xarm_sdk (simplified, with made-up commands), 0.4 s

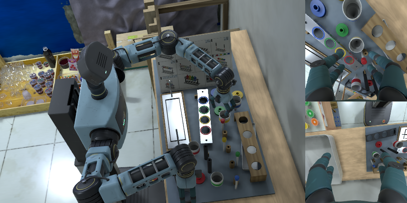R 384 -375 388, 0 0 -100, 0 100 0, 112, tips 19 -66 131, 19 66 131, -19 66 131, -19 -66 131. L 562 120 178, -1 0 -100, 71 -70 -1, 56, tips 19 36 131, 19 -36 131, -19 -36 131, -19 36 131. Base. Camera 432 -915 1601, -12 61 -79, 99 1 -14
right.set_servo_cartesian([384.4, -374.9, 388.3, 179.9, -0.1, 180.0])
right.set_gripper_position(850)
right.move_thumb(18.6, -65.8, 131.2)
right.move_index(18.6, 65.7, 131.2)
right.move_middle(-18.6, 65.7, 131.2)
right.move_ring(-18.6, -65.7, 131.2)
left.set_servo_cartesian([562.1, 120.2, 178.1, -179.6, 0.6, 45.6])
left.set_gripper_position(427)
left.move_thumb(18.6, 36.2, 131.0)
left.move_index(18.6, -36.1, 131.2)
left.move_middle(-18.6, -36.1, 131.2)
left.move_ring(-18.6, 35.9, 131.2)
base.move(0.0, 0.0, 0.0)

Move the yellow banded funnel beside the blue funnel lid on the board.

right.set_servo_cartesian([384.3, -374.9, 388.3, 179.8, -0.1, 180.0])
left.set_servo_cartesian([575.7, 131.1, 135.7, -180.0, 0.1, 50.1])
left.set_gripper_position(446)
left.move_thumb(18.6, 37.5, 131.0)
left.move_index(18.6, -37.9, 131.2)
left.move_middle(-18.6, -37.9, 131.2)
left.move_ring(-18.6, 37.8, 131.2)
